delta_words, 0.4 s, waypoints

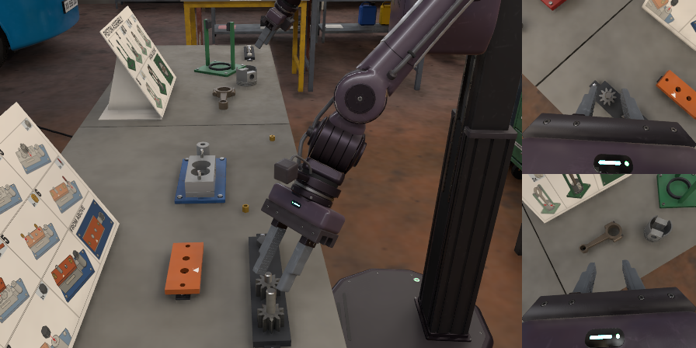R 6 376 1619, -50 84 22, 40 0 92, 45. L 19 471 596, -43 82 -38, -66 0 75, 40. Base. Camera 576, 0 46 89, 100 0 0

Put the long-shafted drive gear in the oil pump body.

R right 0 L left 1 down 41 near 1 tipaway 0 B500500500
